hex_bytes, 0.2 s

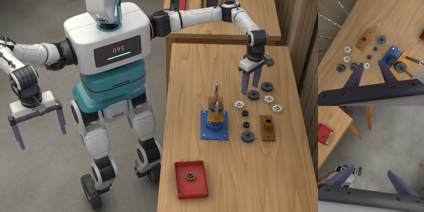R -404 1108 984, 0 100 0, -89 0 -45, 128. L 355 1299 1414, 0 100 0, -76 0 -65, 58. Camera 2301, -2 70 71, 100 2 0

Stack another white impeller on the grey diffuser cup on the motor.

8008008008008008000008C463991F8008008008CB
